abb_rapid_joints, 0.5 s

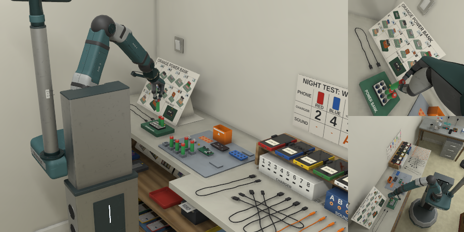R joints 67 21 113 9 0, 286 -499 173, 0 1 -100, 39 -92 -1, 5, tips 15 33 124, 16 61 125, 7 44 63. Torso joints 665. Base. Camera -1553 620 960, 77 -51 -38, -55 -83 0
MoveAbsJ [67.2,20.9,113.3,9.3,-0.1], vmax, fine, tool0;
g_MoveTo 4.6;
Set_thumb [15.0,32.8,124.0];
Set_index [15.7,60.6,125.2];
Set_middle [6.6,44.2,63.3];
Set_torso [664.6];
Set_base [0.0,0.0,0.0];

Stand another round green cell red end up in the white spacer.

MoveAbsJ [65.7,29.0,113.9,0.2,0.1], vmax, fine, tool0;
g_MoveTo 0.0;
Set_thumb [16.2,45.0,120.4];
Set_index [17.5,48.6,121.2];
Set_middle [6.5,44.2,63.9];
